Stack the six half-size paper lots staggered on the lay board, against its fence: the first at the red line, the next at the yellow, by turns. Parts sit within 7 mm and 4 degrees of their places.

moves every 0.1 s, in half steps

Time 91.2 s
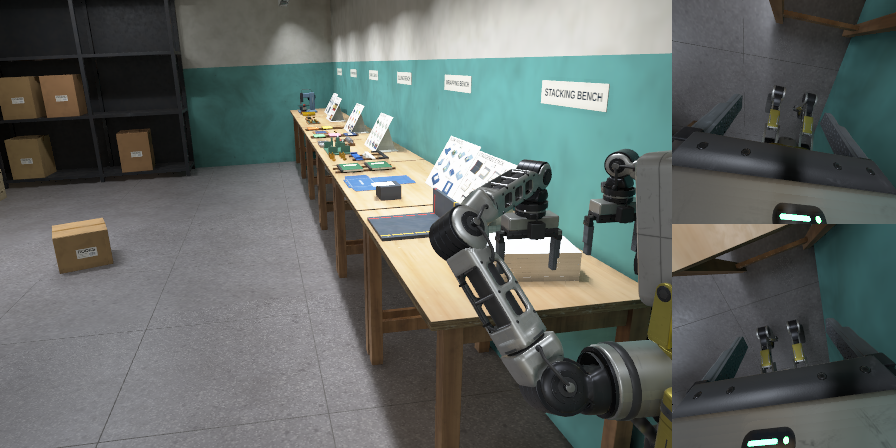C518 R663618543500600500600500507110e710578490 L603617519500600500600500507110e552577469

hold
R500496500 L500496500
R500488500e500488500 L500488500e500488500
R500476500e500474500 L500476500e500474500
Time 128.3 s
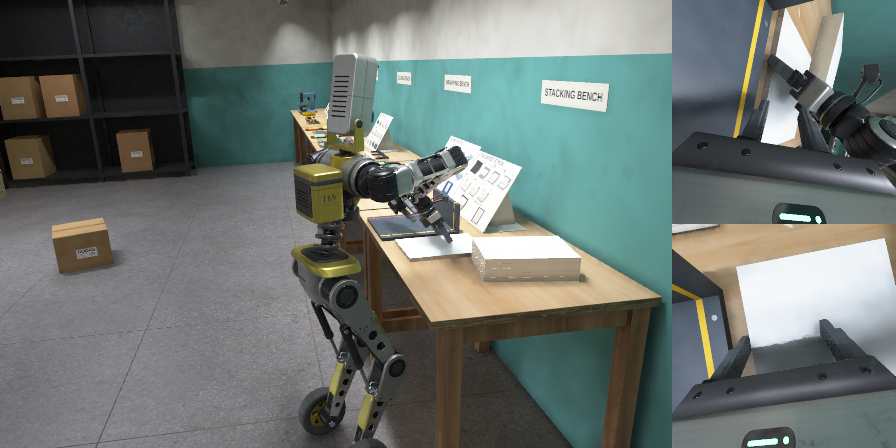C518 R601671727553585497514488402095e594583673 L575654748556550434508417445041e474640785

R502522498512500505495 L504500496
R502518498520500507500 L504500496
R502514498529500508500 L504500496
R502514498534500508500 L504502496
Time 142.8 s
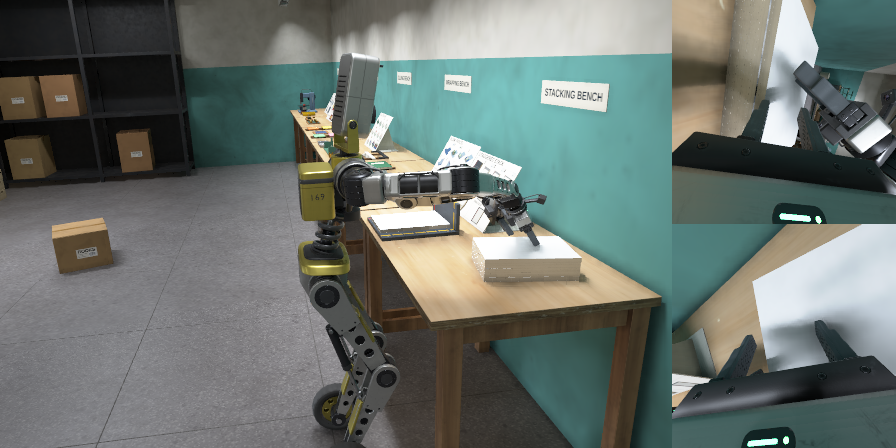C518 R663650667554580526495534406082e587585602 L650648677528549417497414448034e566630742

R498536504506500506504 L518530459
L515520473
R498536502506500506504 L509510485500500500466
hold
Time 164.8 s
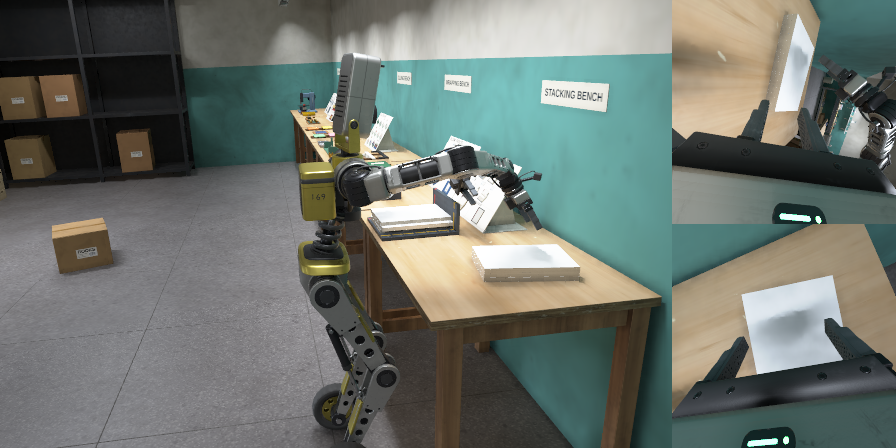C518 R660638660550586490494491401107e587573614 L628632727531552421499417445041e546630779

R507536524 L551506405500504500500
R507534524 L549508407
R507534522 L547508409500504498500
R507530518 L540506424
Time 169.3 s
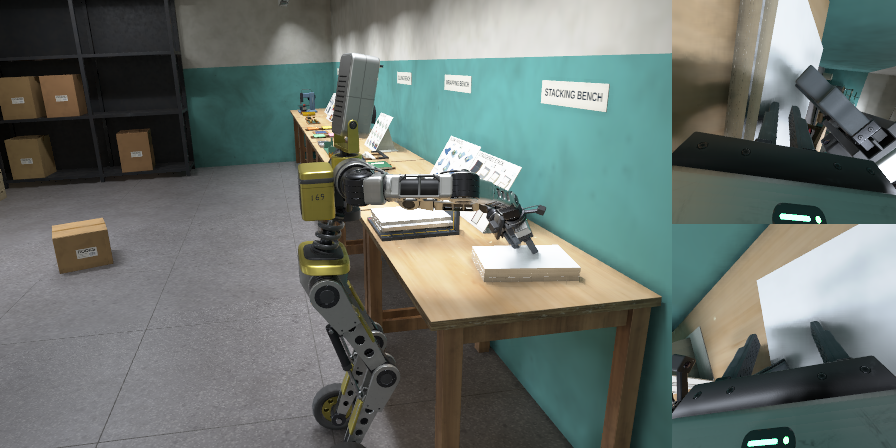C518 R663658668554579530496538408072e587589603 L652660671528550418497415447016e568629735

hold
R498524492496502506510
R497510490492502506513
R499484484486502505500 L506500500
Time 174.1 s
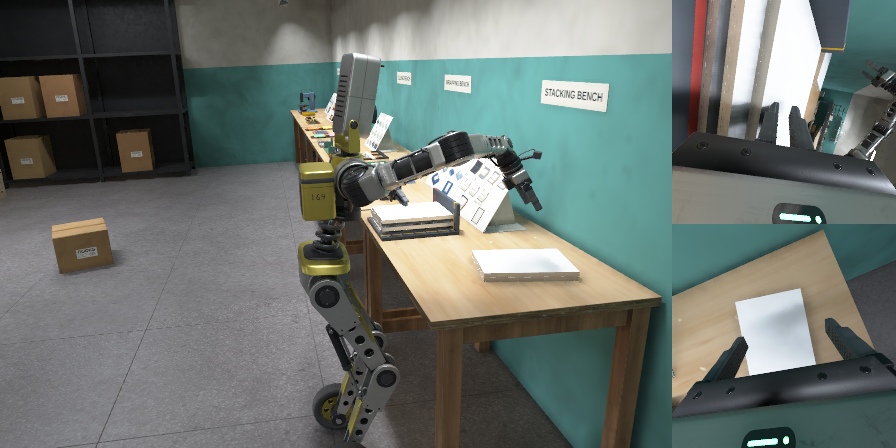C518 R654617647549586490494491401109e579561599 L571652794543547423507413451016e490630793

hold
hold
R502500500
L504506500504498502510
L504502500508498502504
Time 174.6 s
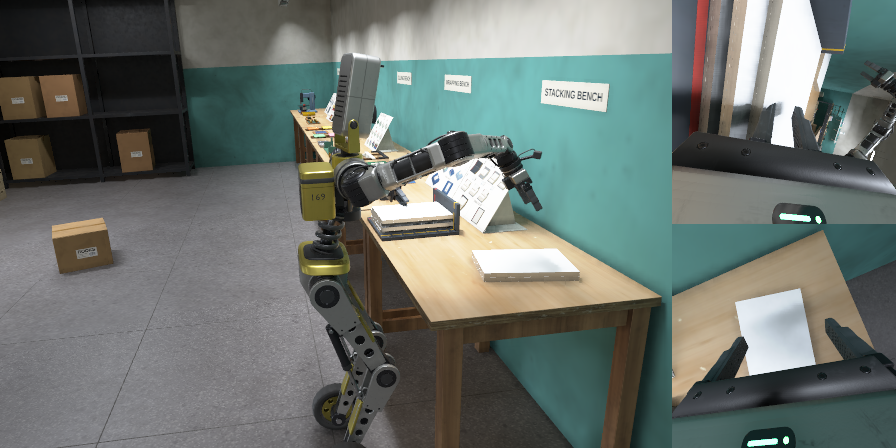C518 R654617647549586490494491401109e579561599 L572653794543547423507413451024e490630793

L502496500514500501508
L500490500514500501500
L498494502510500501500
L499496514
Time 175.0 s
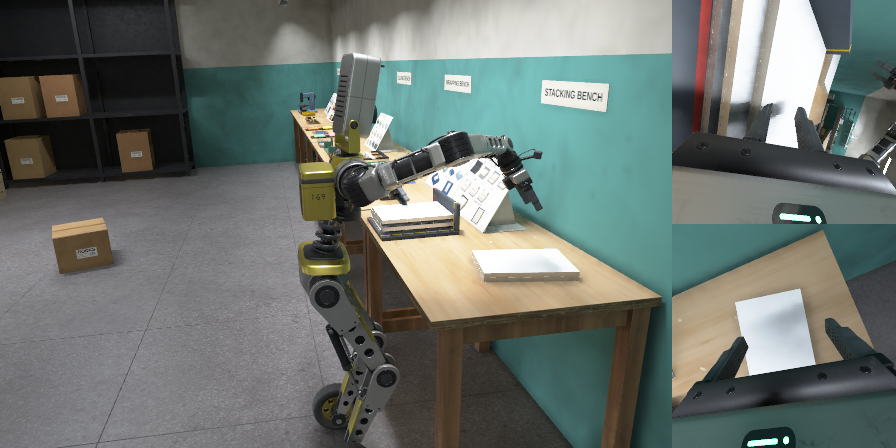C518 R654617647549586490494491401109e579561599 L572652795543554428508418443032e489629794

L498494528502500500503
L495488548
L495482562500500500505
R500502500 L499470560
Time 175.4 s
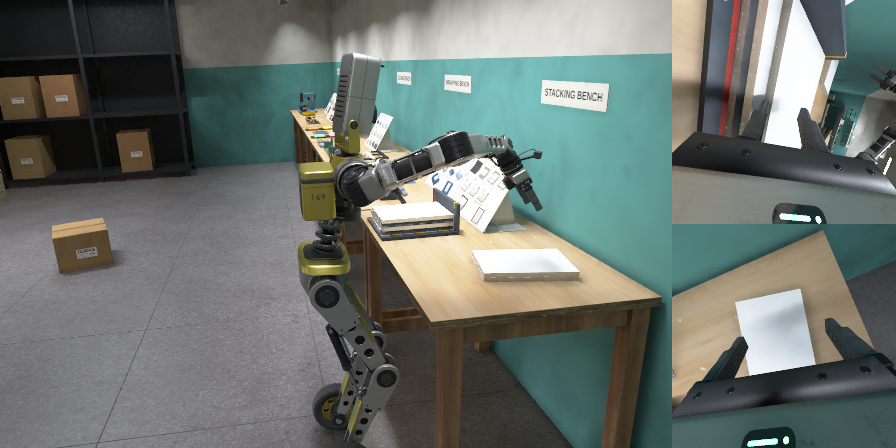C518 R654617647549586490494491401109e579561599 L571649805543554428508418443041e492625797

R502504502 L507460546
R502508504 L522462505500502500500
R504512506 L540470464e514490507
R506514506 L554476433498504500500e512496503
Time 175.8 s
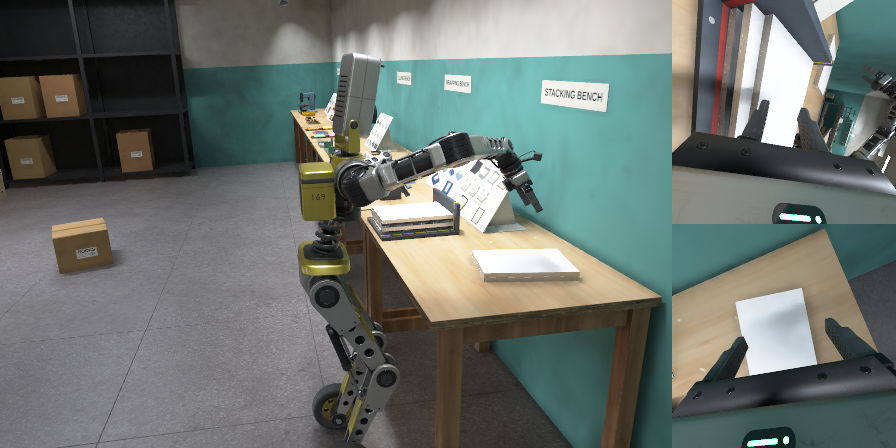C518 R654619648549586490494491401109e580561599 L577641804542554427507418443041e497620800

R506516506 L560478421498504500500e520502501
R506516508 L562478417500504500500
R506514508 L562478417500504500500
R506514508 L562478417498504500500
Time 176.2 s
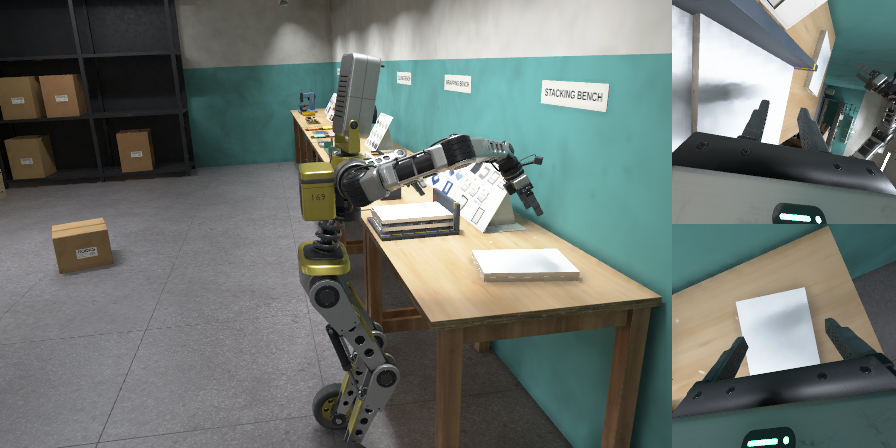C518 R656623649549586489494491401109e581563601 L591636786539554425505418443041e503620800

R506516508 L562480417498504500500
R506516508 L562480417498504498500
R506516508 L564480416498504498500
R504516508 L563480414
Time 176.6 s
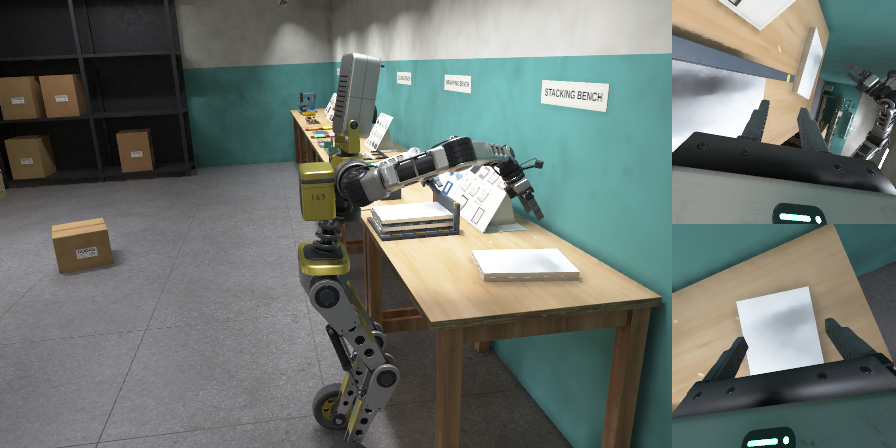C518 R657626651549586490494491401109e583565603 L605632768536553424503417444041e515623798

R506518508 L561482415498504500500
R507522512 L557488413498504500500
R507528518 L555498409500504500500
R507534522 L551506407500504498500
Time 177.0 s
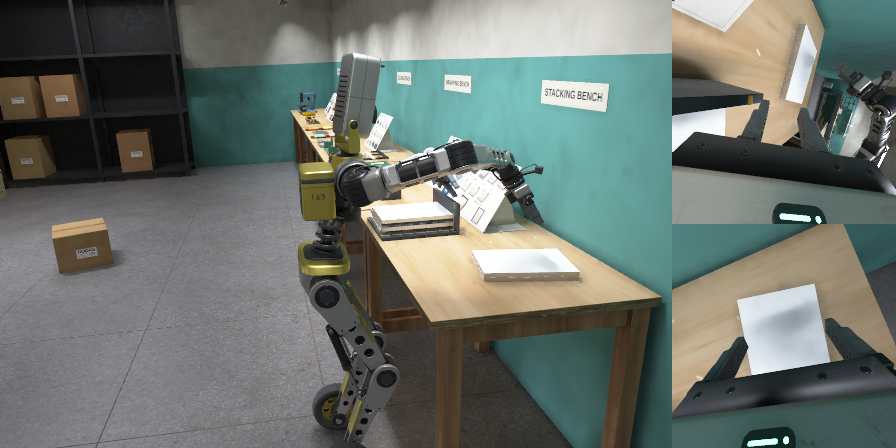C518 R659631654549586490494491401109e584568606 L617630749534553422502417444041e530626792

R509536524 L547508407500504498500
R507538526 L545510407500504500500
R507536524 L547510407500504500500
R507538524 L547512407
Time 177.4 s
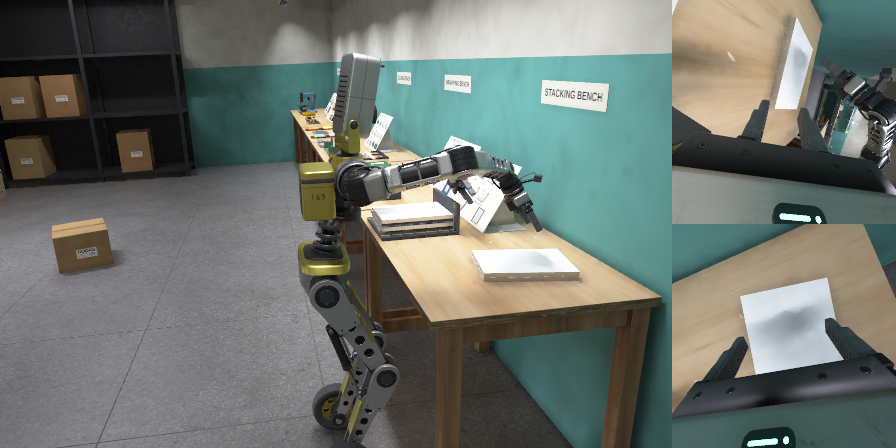C518 R660640659549586489494491401109e587573612 L628633729531553421500417444041e543629782

R507538526 L547512407500504500500
R509538526 L547512407
R509538526 L547510407500504498500
R507538524 L545510409
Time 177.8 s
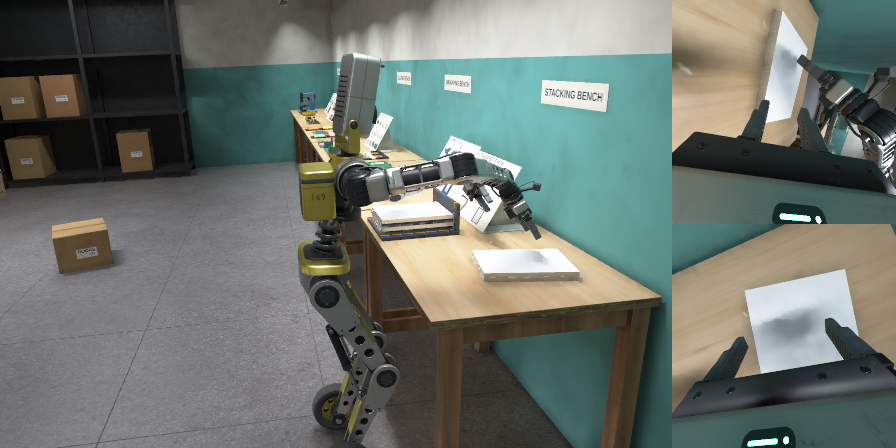C518 R662648665549586489494491401109e589579619 L639635709529553420498417444041e555630769

R507534522 L541510416500502500500
R505526516 L531508436500502500500
R503516512 L522506459500502500500
L511504481
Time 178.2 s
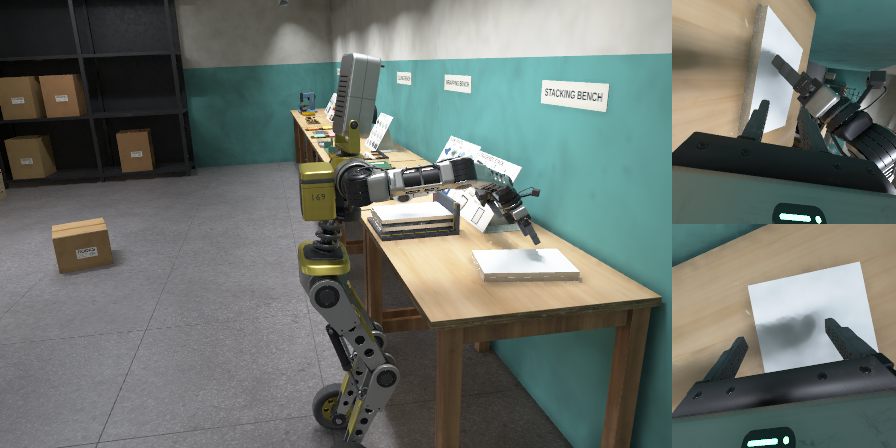C518 R663653668549586489494491401109e589583623 L645637697527553420497417444041e563627759

R500502502
hold
hold
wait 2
R500512504 L498512500
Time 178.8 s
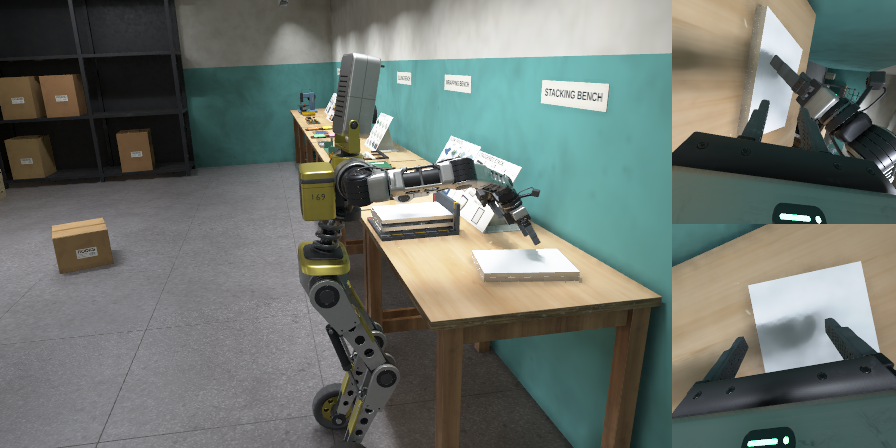C518 R663653668549586490494491401109e589583624 L645637696527553420497417444041e563627758

R500528506 L498526500498498498500
R500546506 L498546500
R500554506 L498556498498498498500
R500548502 L498550498498498498500
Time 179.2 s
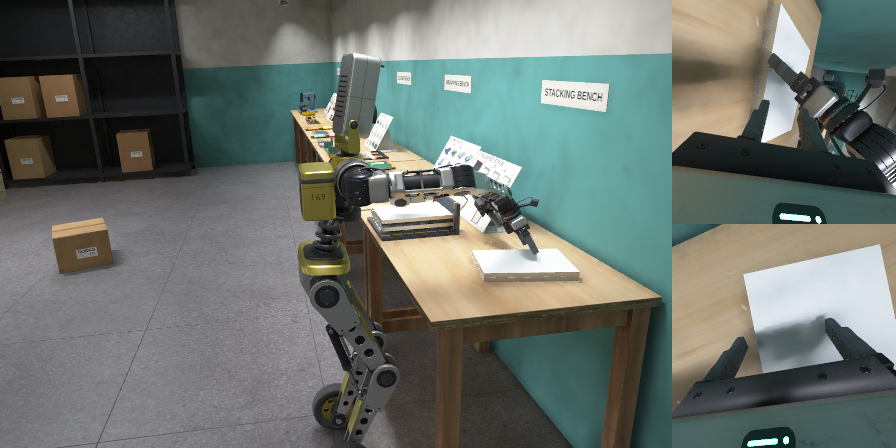C518 R663664670549586490494491401109e589589626 L645647696529551419497416446041e560632757

R500534500500500498495 L498534500
R500528496 L500516498500498500500
R500530494498500500495 L500506496
R500530492 L500502494
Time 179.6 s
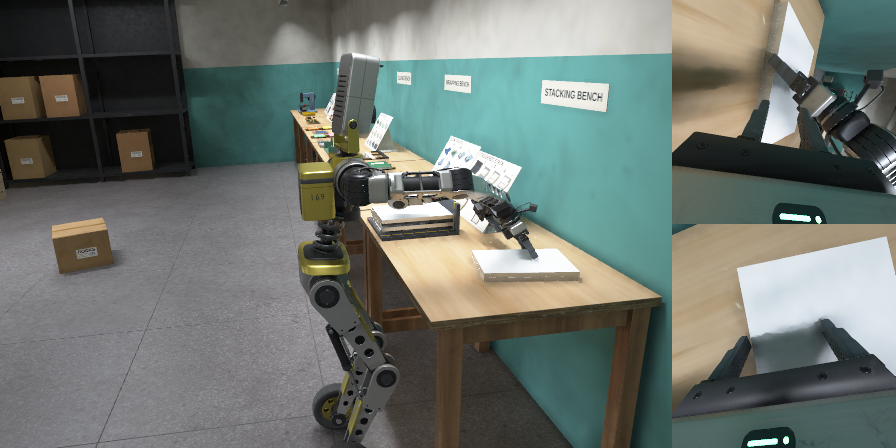C518 R663667669551585487494489401099e589592628 L644650696530551419497416446041e559634757

R500532496502498502495
R500532496504498504500 L504502496
R500532498504498504495 L504502494
L504502494
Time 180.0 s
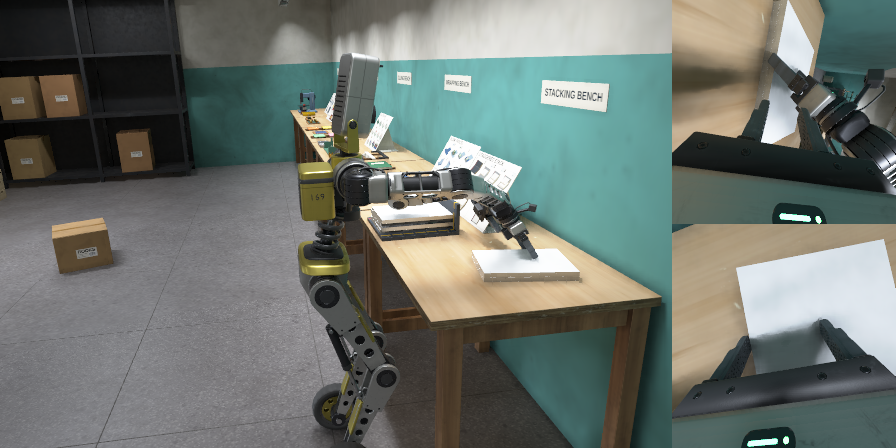C518 R663667669551585486494488401095e589592629 L644650695530551419497416446041e559634756

R500532498506500504495 L504502494
R500530498512500503500 L504504494
R500526498520500503500
R500522498530500502500 L504502496
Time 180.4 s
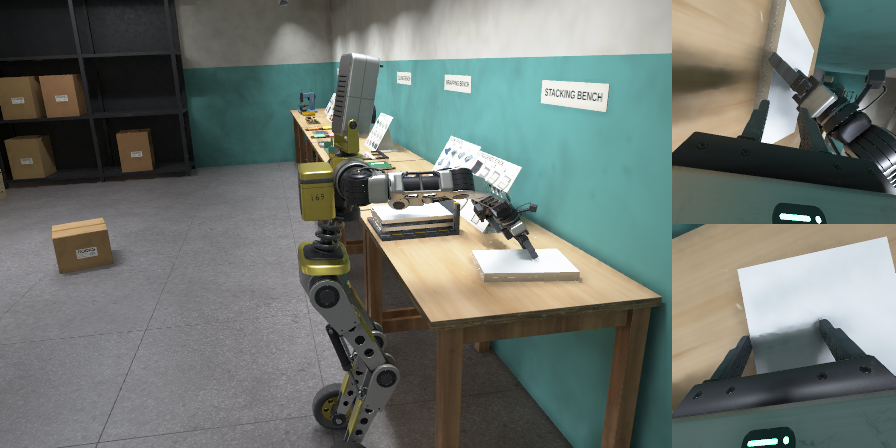C518 R663666669552585491494494400094e589592626 L644650694530551419497416446041e559634756

R500520498534500502504 L504502494
R500520498536498502500 L505508488
R498522498536498502504 L509514481
R498522498536498502500e493510444 L513518475
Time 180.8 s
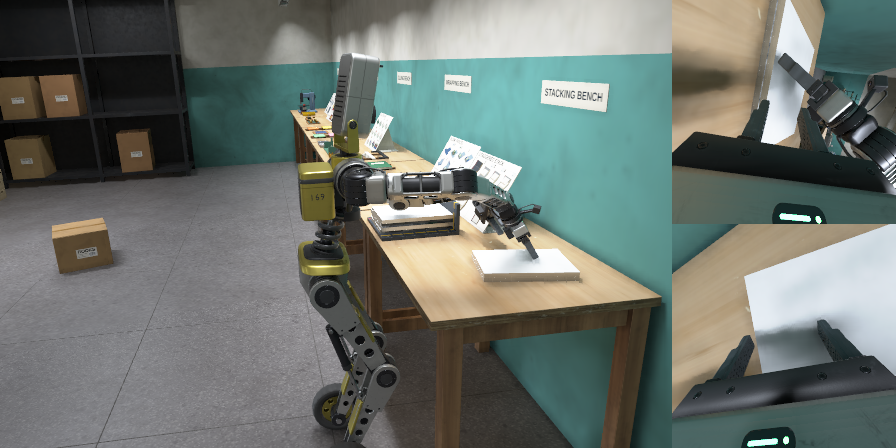C518 R663664668553585509494514401089e589590616 L645652691530551419497416446041e560635754

R498524498538498502504e493514448 L514522471
R498526500538498502500 L518526461
R498528500536498502504 L521532453
R498530502528498502500 L523538447
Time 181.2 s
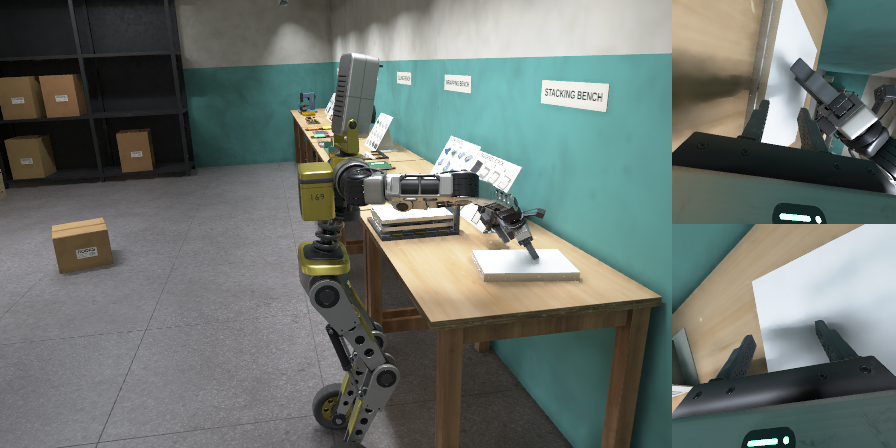C518 R663662667554580526495534406083e588590606 L648657682530551419497416446041e562634747

R498534504516500503504 L523540445500500500493
L521536449
R498536504506500506504 L520530459
L515520475
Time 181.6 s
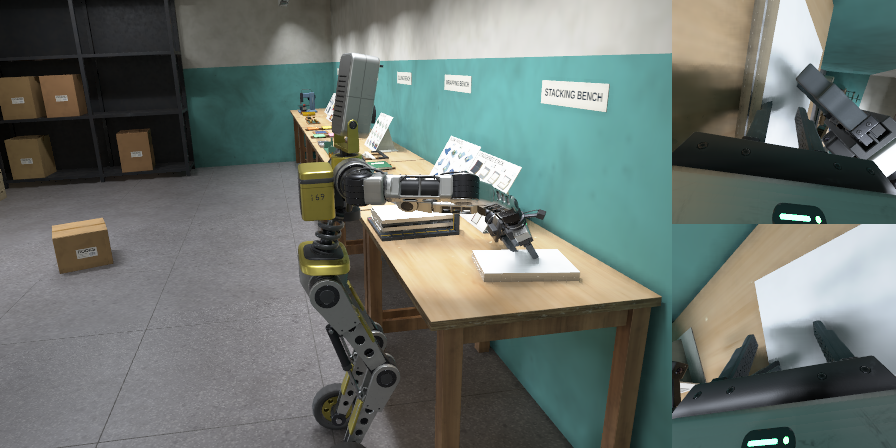C518 R663662667554580528495536407078e588590604 L652664672530551419496416446034e566631736

R496536500506500504504 L509510487500498502466
L506506496
R496536498504500506504
L504504498502500500500
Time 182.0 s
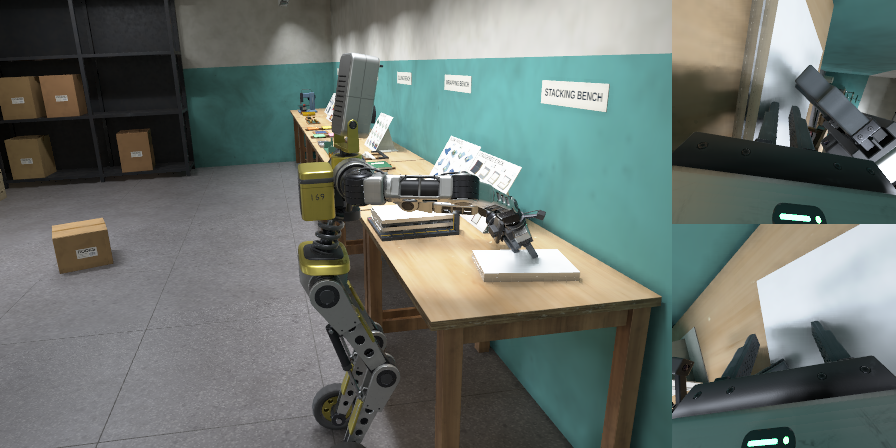C518 R663662668554579530496538408073e588591604 L652664671530550419497416446016e567630734

R496536496502500506504
hold
L506502500
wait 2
R497524490496502506510
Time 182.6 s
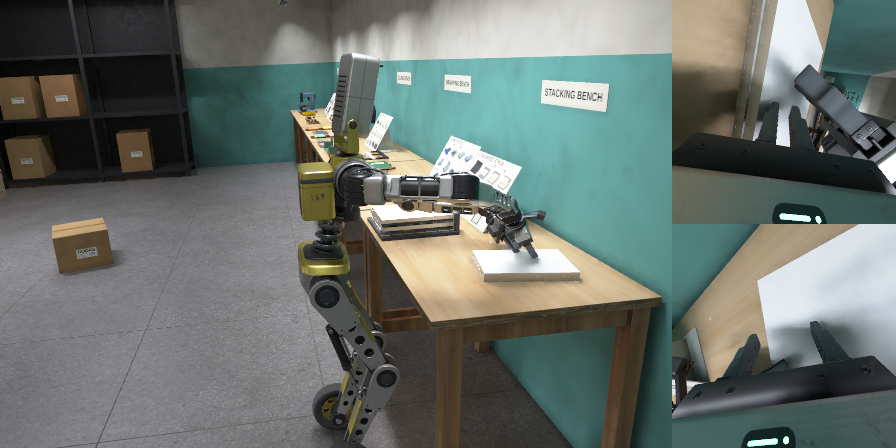C518 R663662668554578531496539408071e588591604 L652664671530551419497416446016e567630734

R497508488492502506513
R497484484488502505500 L504500500
R499460476482502503511 L504496506
R501438482480500501500 L503484512
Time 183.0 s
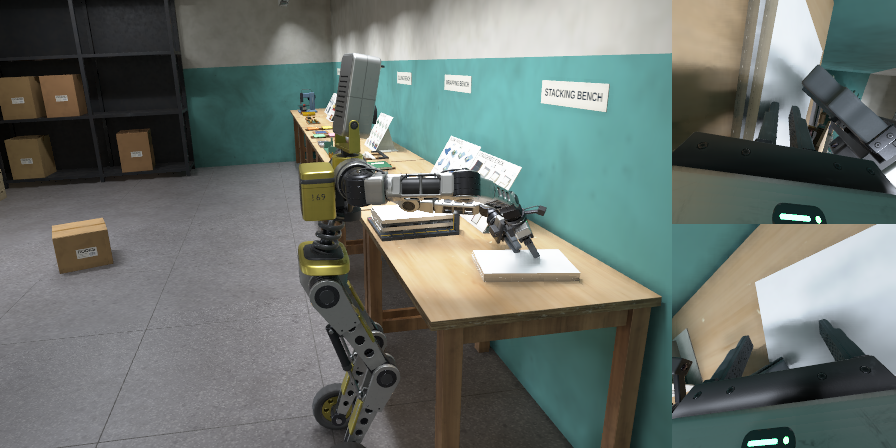C518 R663658665553582523494530405093e588587604 L652664670529551419496416446016e567630734

R495440482480500501504 L503470520502496500500
R493448478480500501500 L500454532500496500500e496500544
R491456474480500503503 L494440544500496500500
R489462477482500503500 L493426560502496498500
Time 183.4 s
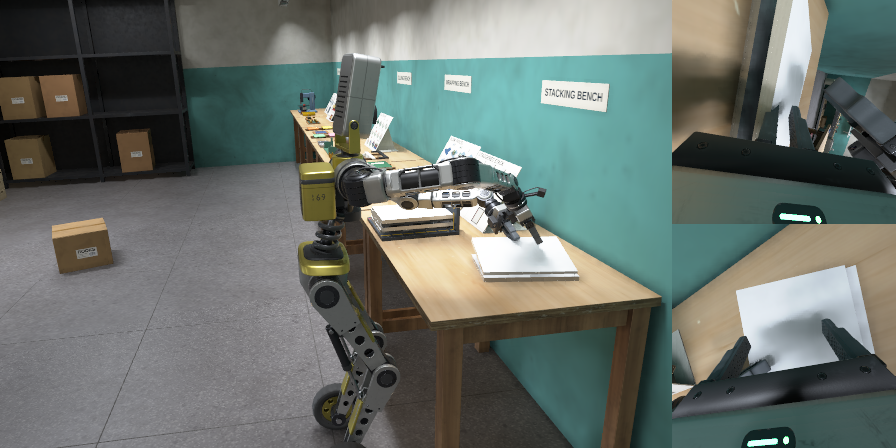C518 R662646661552585510494515401100e587578604 L652655677531553421498417444016e566630742

R489462477482500503504 L494418568502496498500
R489462475482500503500 L494414572500494498500
R489462475482500503503 L492414573500494500500
R489462475484500501500 L492414573500494500500
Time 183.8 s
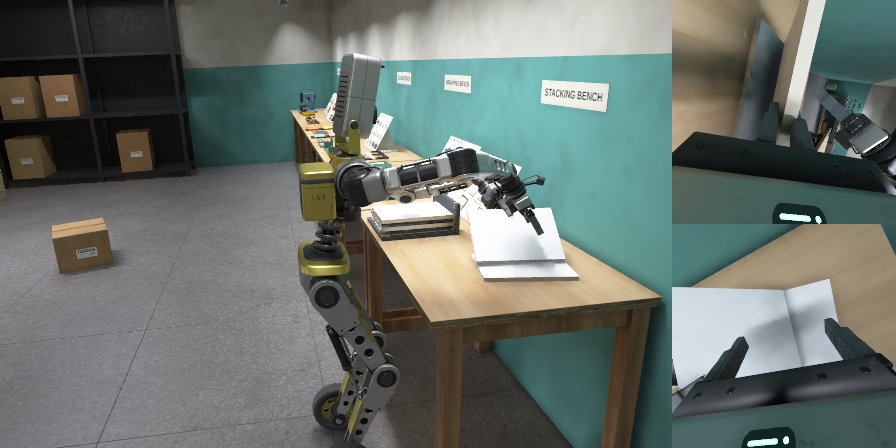C518 R660638655551586499494502400107e585572604 L650638693534555424501419441016e565627755

R489462477484500501500 L492414571500494498500
R491466478486500503500 L490416571500494498500
R491470484490500503500 L484418569500496498500
R491474486 L470428568
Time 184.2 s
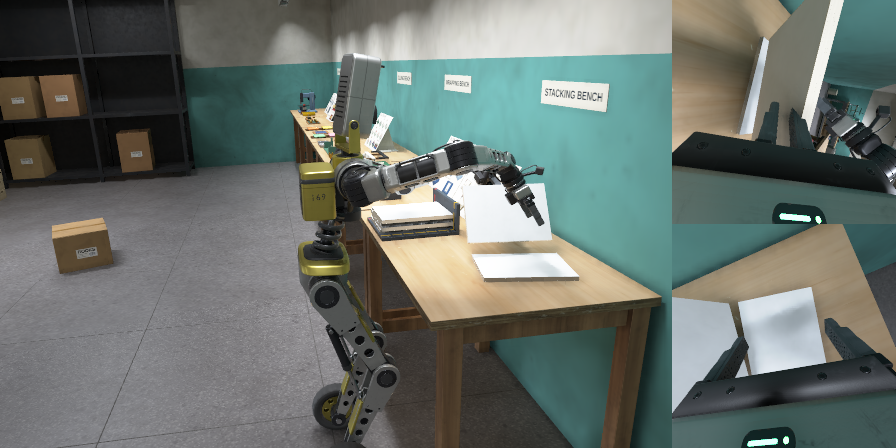C518 R658630651550586491495492400107e583567603 L647621708536558427503421439016e564620765

R491478490 L454440567498502498500e471488556
R492480492 L437454564496504498500e461496560
R492480492 L425462562496506498500
R491480490 L417468561496508498500
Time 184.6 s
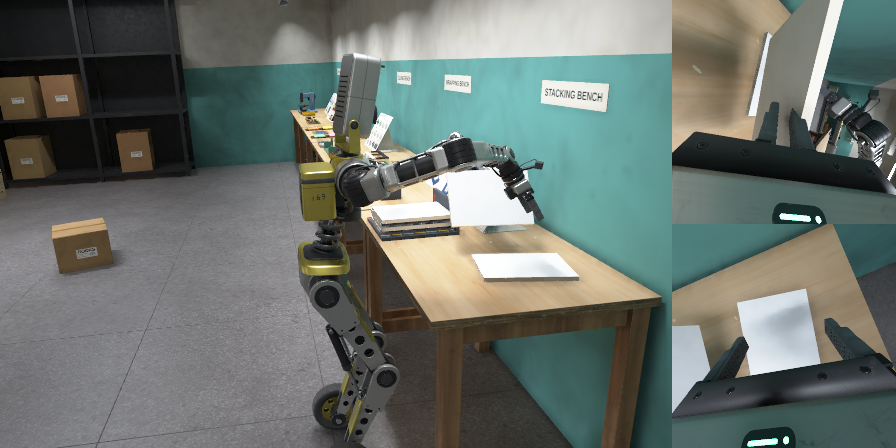C518 R656626649550586490495492400107e582565601 L636612721535558426502421439016e555618778

R491480490 L415468561498510498500
R492480492 L413468561498510500500
R492482494 L413468561496508500500
R494486494 L415472561496508498500
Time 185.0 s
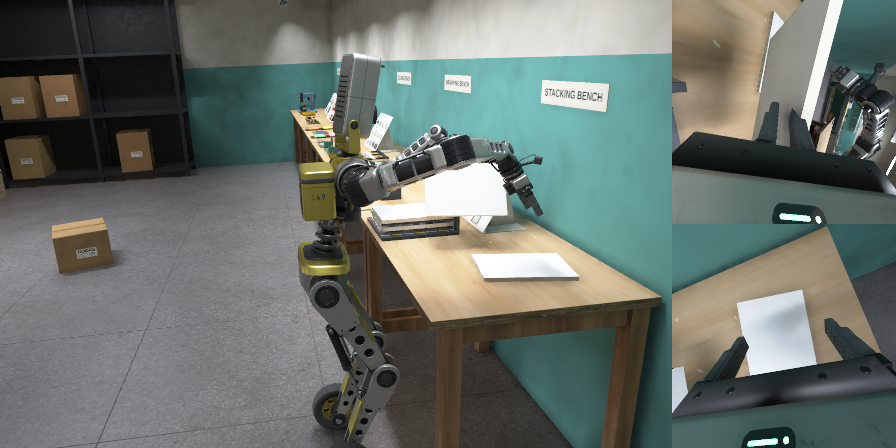C518 R655622647550586490495492400107e580563599 L617606734530558424498421438016e543618789

R496490496e496488500 L417476563496508498500
L420484567496506500500
R498498500 L420492571498506500500
L422502574
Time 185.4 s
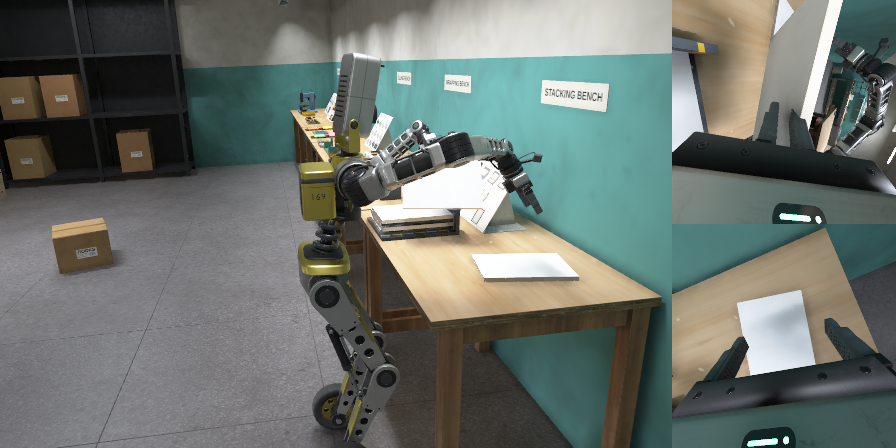C518 R654620647550586490495492400107e580561599 L597603749526558423494421439016e527616798

R500500498 L426508576496502498500
L426510578496502500500
L428510580
L434510582498498500500
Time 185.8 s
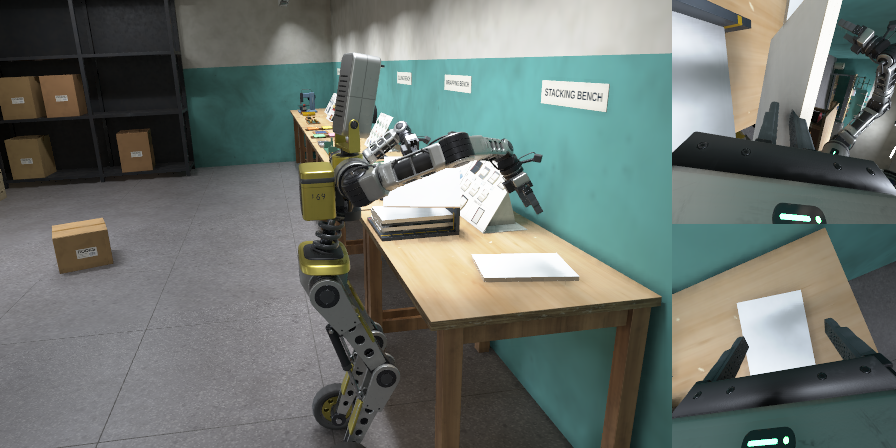C518 R654620647550586490495492400107e580561598 L580605765525558422493421439016e508615802

L441512587496492500500e444518495
L451510593496482500500e438504499
L461506596496476500500e442496499
L473512592496472498500e448494497
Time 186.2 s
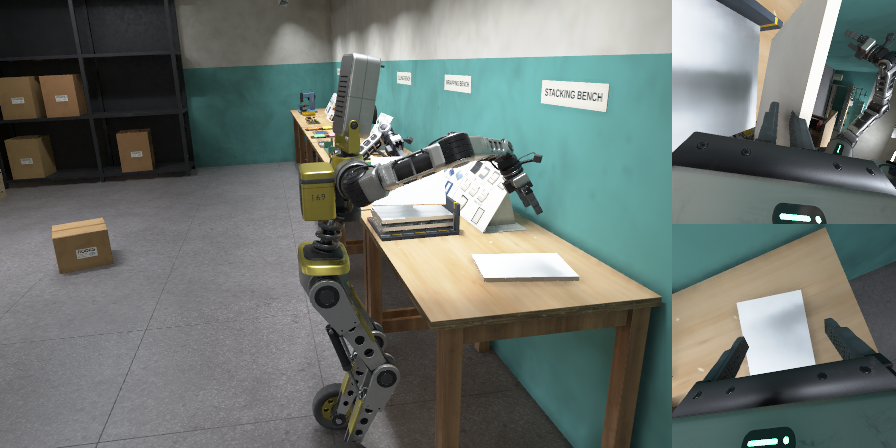C518 R654620647550586490495492400107e580561598 L569608785533558426500421439016e496617801

L481526583494474498500e454502493
L487550563492480500500e467516490
L496568542490486501500e469518488
L503588522488492499500e475522485
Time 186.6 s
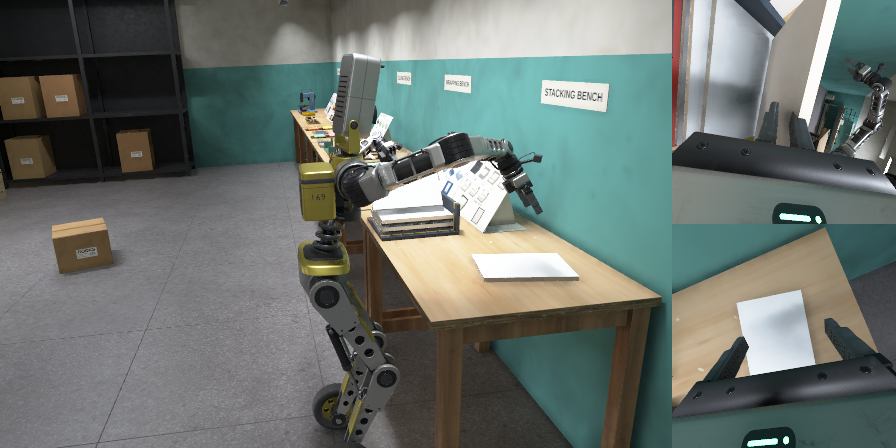C518 R654620647550586490495492400107e580561598 L566618798545555430508419442016e489619799

L509600510488498499500e487528485
L512598505490500499500e499526488
L514588503492500500500
L514574503494500500500
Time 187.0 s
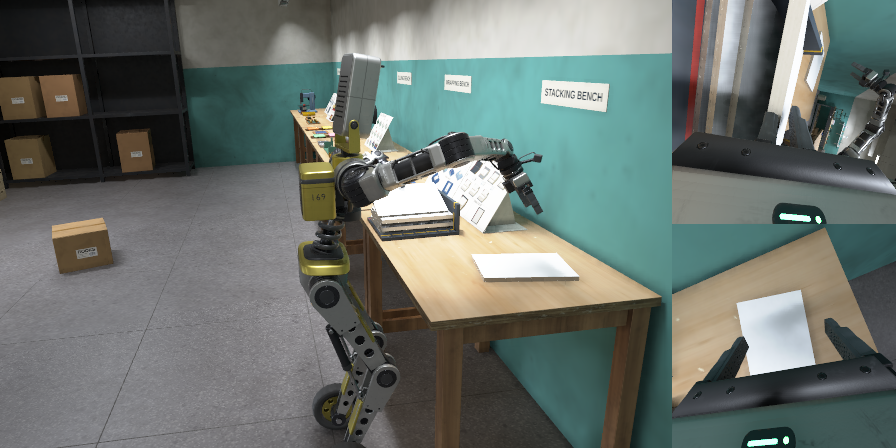C518 R654620647550586490495492400107e580561598 L569639800546549426508415448016e488624796

L514560503496500500500
L510540501
L508526500500500500500
L504514500
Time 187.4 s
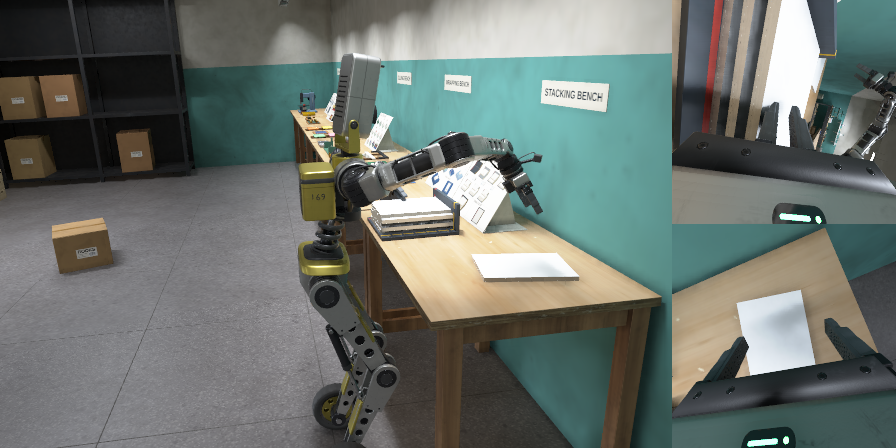C518 R654620647550586490495492400107e580561599 L571648800545547424507413451016e491627796

hold
hold
hold
L504502500510498501510
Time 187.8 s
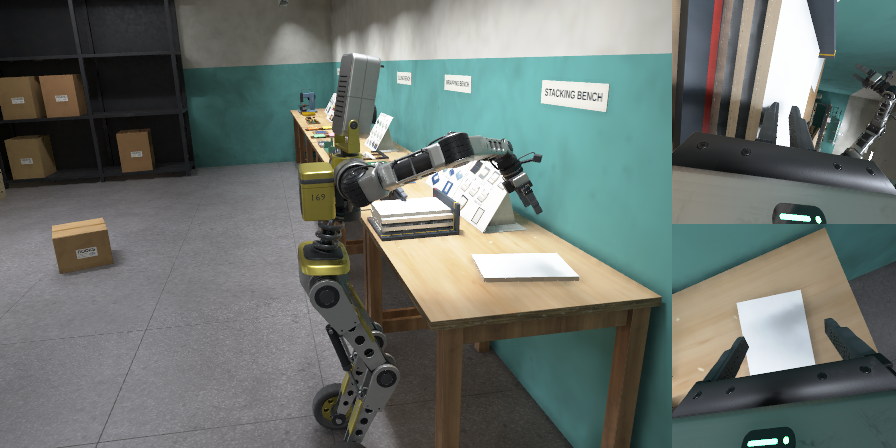C518 R654620647550586490495492400107e580561598 L571648800545546424507413451016e491627796

L504498502516498503516
L502494502514500501500
L498492502510500501500
L499494512
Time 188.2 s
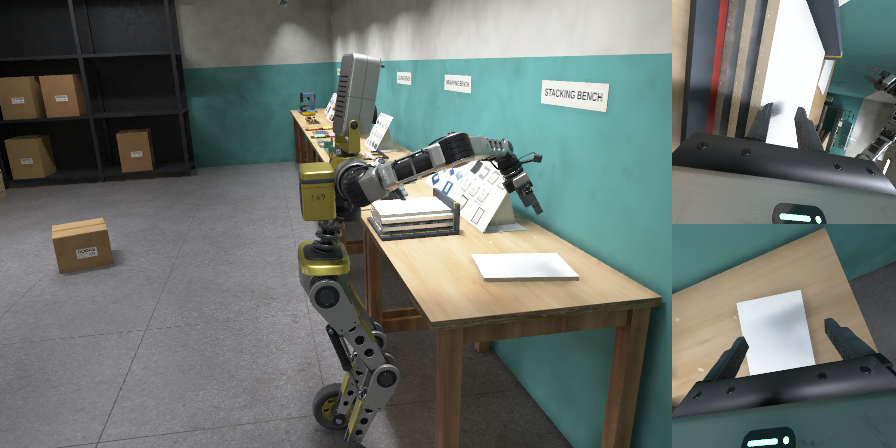C518 R654620647550586490495492400107e580561598 L571648801545554429508418443032e489626796

L498494528502500500504
L495490550
L496484566500500500505
R500502500 L501472560
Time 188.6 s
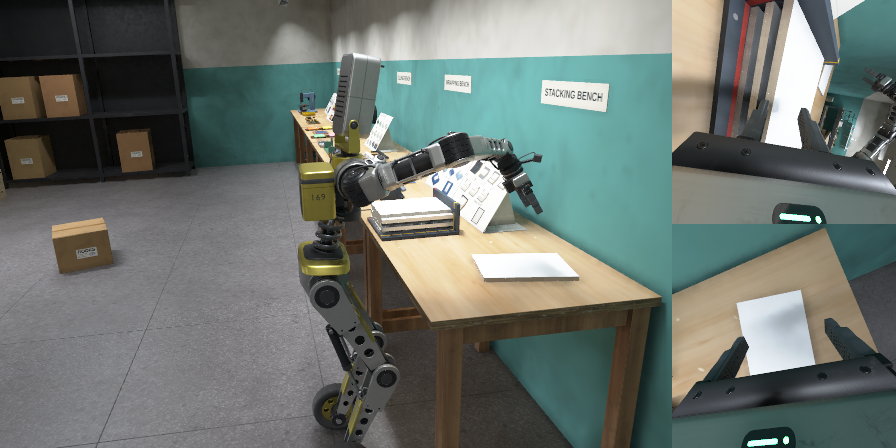C518 R654620647550586490495492400107e580561598 L570645812545554429508418443041e494621799

R502504502 L510466540
R504510504 L530468496500502500500e523472513
R504512506 L550476455500504500500
R504514506 L562482428500504500500
